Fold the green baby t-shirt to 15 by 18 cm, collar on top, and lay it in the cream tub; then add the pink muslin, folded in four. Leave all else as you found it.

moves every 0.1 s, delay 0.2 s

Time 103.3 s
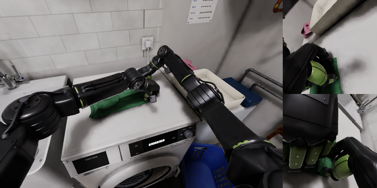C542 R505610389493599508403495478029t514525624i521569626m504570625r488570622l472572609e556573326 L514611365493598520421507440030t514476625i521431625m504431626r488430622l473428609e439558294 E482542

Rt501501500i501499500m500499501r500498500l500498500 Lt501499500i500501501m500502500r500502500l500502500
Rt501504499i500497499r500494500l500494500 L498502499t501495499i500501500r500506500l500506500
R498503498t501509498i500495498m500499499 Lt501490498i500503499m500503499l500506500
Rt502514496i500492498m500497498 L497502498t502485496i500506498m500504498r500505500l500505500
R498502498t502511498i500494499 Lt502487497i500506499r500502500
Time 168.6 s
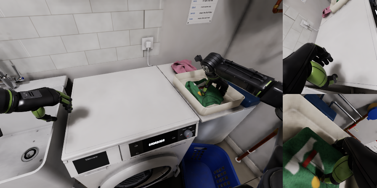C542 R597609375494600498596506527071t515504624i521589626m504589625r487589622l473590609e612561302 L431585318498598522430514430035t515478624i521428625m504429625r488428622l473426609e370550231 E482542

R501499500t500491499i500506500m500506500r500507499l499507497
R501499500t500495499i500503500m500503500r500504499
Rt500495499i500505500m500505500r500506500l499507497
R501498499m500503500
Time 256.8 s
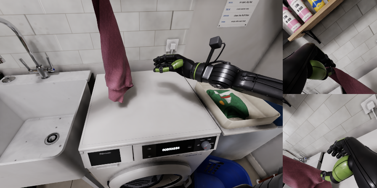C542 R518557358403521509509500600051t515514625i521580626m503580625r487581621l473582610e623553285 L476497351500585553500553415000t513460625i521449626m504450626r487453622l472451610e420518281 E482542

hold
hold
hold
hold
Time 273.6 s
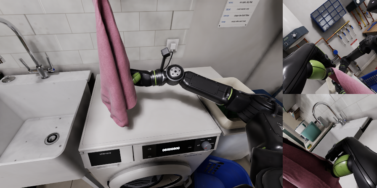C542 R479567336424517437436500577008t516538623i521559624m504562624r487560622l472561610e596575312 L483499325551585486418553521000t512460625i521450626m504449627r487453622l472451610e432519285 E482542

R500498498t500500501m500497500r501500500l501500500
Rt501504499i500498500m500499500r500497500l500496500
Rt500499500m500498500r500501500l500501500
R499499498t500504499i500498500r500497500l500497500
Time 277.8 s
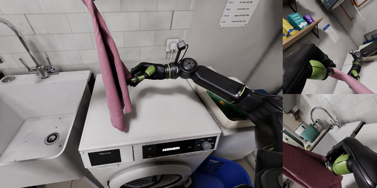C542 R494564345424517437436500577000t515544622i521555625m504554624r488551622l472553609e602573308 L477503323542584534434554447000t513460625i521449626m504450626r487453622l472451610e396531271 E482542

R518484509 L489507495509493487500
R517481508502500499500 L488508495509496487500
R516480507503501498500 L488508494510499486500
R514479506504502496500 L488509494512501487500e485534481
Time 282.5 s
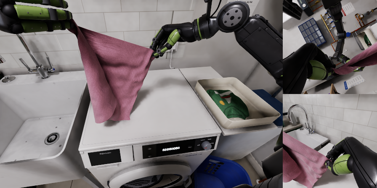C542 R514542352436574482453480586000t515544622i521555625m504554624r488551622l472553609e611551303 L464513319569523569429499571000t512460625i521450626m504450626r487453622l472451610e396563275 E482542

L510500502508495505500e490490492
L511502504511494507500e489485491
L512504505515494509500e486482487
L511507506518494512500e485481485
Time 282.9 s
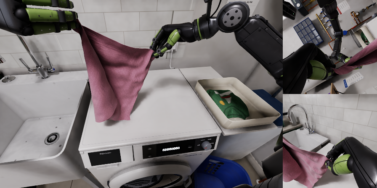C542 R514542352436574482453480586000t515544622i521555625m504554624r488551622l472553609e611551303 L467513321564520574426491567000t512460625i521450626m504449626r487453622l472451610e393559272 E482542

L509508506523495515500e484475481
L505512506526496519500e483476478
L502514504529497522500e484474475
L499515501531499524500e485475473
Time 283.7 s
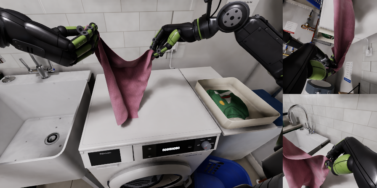C542 R514542352435574482453480586000t515544622i521555625m504554624r488551622l472553609e611551303 L471522326554488584447419523000t511460625i521450625m504449626r487453622l472451610e380540254 E482542

L492515489520504514500e491493472
L494513488515504511500e493495476
L495511488512504509500e495495479
L496509490509503506500e496497483
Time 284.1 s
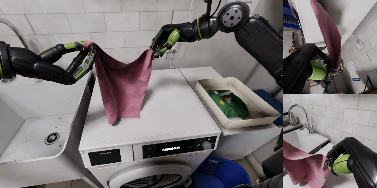C542 R514542352436574482453480586000t515544622i521555625m504554624r488551622l472553609e611551303 L468529323563474573471405491000t511460625i521450625m504449627r487453622l472451610e375535241 E482542

L498506492506502504500e497499489
L499503494503502502500e498500493
L499500496501501501500
hold
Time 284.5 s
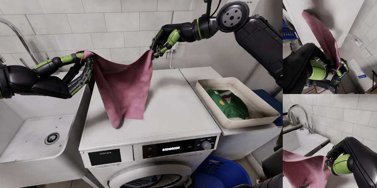C542 R514542352436574482453480586000t515544622i521555625m504554624r488551622l472553609e611551303 L467534318569471566480404478000t511460625i521450625m504449627r487453622l472451610e373534233 E482542

L500499499
hold
hold
hold
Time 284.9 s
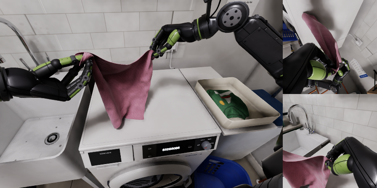C542 R514542352436574482453480586000t515544622i521555625m504554624r488551622l472553609e611551303 L467534318570471565481404478000t511460625i521450625m504449627r487453622l472451610e373534232 E482542

L499498500501500500500
L496497503503499502500
L492496507505497504500
L489494510508496507500e501494498
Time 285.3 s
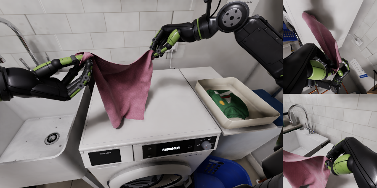C542 R514542352436574482453480586000t515544622i521555625m504554624r488551622l472553609e611551303 L467534318570470565481405477000t511460625i521450625m504449627r487453622l472451610e373534232 E482542

L488491510511496511500e502490497
L489489509513497513500e502488495
L490489508515498515500e503486494
L491489506517499517500e504484492
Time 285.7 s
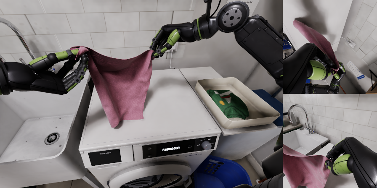C542 R514542352436574482453480586000t515544622i521555625m504554624r488551622l472553609e611551303 L462531322570470565493406465000t511460625i521451625m504449627r487453622l472451610e373532232 E482542

L492489504519500519500e504484491
L494491501520501520500e504486492
L497492500520502519500e503489493
L498493499519502518500e502493495
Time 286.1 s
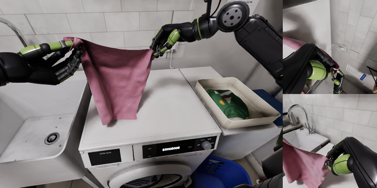C542 R514542352436574482453480586000t515544622i521555625m504554624r488551622l472553609e611551303 L459527326577473559516420443000t511460625i521451625m504449627r487453622l472451610e375525229 E482542

L498494498518502517500e501497496
L499494497518503516500e499500497
L500495496517503516500e498504498
L501497496517503515500e498505500
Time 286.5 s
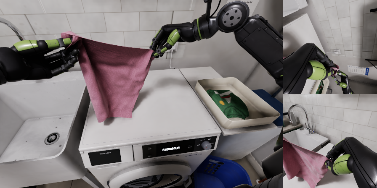C542 R514542352436574482453480586000t515544622i521555625m504554624r488551622l472553609e611551303 L458525326585481549533447422000t511460625i521451625m504449627r487453622l472451610e376522226 E482542

L502497496517503514500e498506501
L502497495517503514500e497508501
L502499495516503513500e497509501
L502500494515503511500e497510501
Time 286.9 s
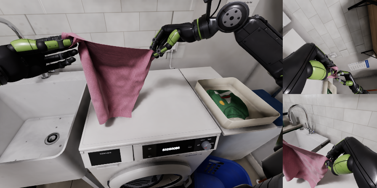C542 R514542352436574482453480586000t515544622i521555625m504554624r488551622l472553609e611551303 L459524324591490540537477410000t510460625i521451625m504449627r487453622l472451610e375523226 E482542

L503500494514503510500e497510502
L504501494512503510500e497509502
L504502494511503509500e497510502
L503503494510502507500e497510502
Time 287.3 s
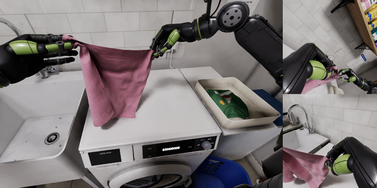C542 R514542352436574482453480586000t515544622i521555625m504554624r488551622l472553609e611551303 L460524322594498534534505406000t510459625i521451625m504449627r487453622l472451610e374527226 E482542

L503504494509502506500e497509501
L503504494508502505500e498507501
L503504495507502504500e499506502
L503503495506501504500
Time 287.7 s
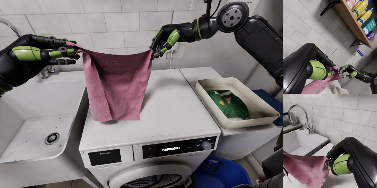C542 R514542352436574482453480586000t515544622i521555625m504554624r488551622l472553609e611551303 L462527320595504531529523407000t510459625i521451625m504449627r487453622l472451610e373531227 E482542

L502503496504501503500
L501503497503501502500
L501502497
L501500498501500501500
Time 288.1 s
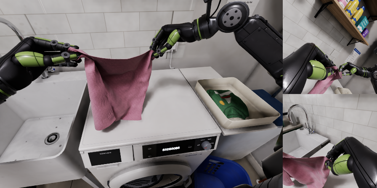C542 R514542352436574482453480586000t515544622i521555625m504554624r488551622l472553609e611551303 L463529318595507529526532409000t510459624i521451625m504448627r487453622l472451610e372533227 E482542

hold
hold
hold
hold
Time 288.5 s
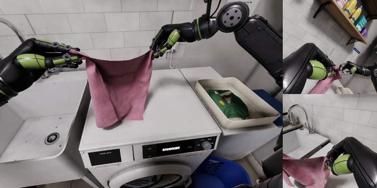C542 R514542352436574482453480586000t515544622i521555625m504554624r488551622l472553609e611551303 L463530318595508529525534409000t510459624i521451625m504448627r487453622l472451610e372534228 E482542

hold
hold
hold
hold
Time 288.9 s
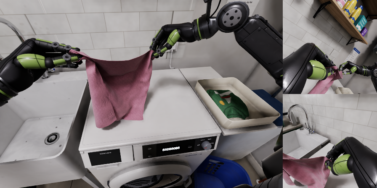C542 R514542352436574482453480586000t515544622i521555625m504554624r488551622l472553609e611551303 L463529318595508529525534409000t510459624i521451625m504448627r487453622l472451610e372534228 E482542

hold
hold
hold
hold
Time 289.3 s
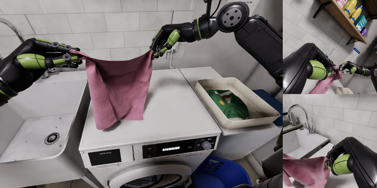C542 R514542352436574482453480586000t515544622i521555625m504554624r488551622l472553609e611551303 L463529318595508529525534409000t510459624i521451625m504448627r487453622l472451610e372534228 E482542

hold
hold
hold
hold
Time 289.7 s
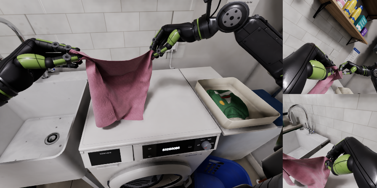C542 R514542352436574482453480586000t515544622i521555625m504554624r488551622l472553609e611551303 L463529318595508529525534409000t510459624i521451625m504448627r487453622l472451610e372534228 E482542

hold
hold
hold
hold
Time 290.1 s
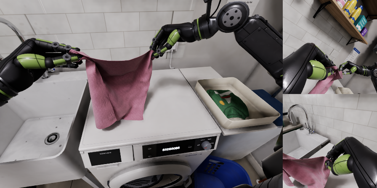C542 R514542352436574482453480586000t515544622i521555625m504554624r488551622l472553609e611551303 L463529318595508529525534409000t510459624i521451625m504448627r487453622l472451610e372534228 E482542

L500499498
L503498497500502501500
L508497495501504504500
L515497492501507507500
L520497489502510511500
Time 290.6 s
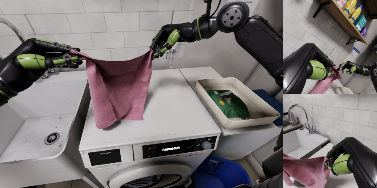C542 R514542352436574482453480586000t515544622i521555625m504554624r488551622l472553609e611551303 L464529318596509528524534409000t510459624i521451625m504448627r487453622l472451610e372534228 E482542

L522499488503512516500
L521501489505511520500
L517503491507508524500e505493512
L510503495508504526500e504494510
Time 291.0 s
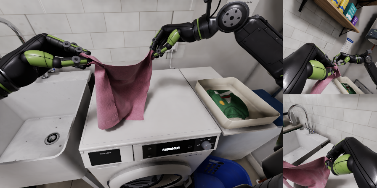C542 R514542352436574482453480586000t515544622i521555625m504554624r488551622l472553609e611551303 L472529313596524515504540408000t510459624i521451625m504448627r487453622l472451610e373533231 E482542

L501501503508498525500e504493508
L494497507508494525500e505492508
L488493510507490524500e505493509
L485489512505488521500e506492510
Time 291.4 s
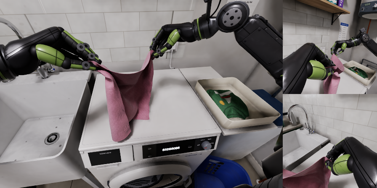C542 R514542352436574482453480586000t515544622i521555625m504554624r488551622l472553609e611551303 L476532312581557513482546413000t510459624i521451625m504448627r487453622l472451610e375529236 E482542

L483486512504487519500e507490510
L483485510502487516500e507490510
L484483508501488513500e507490510
L486485506501490510500e507492509
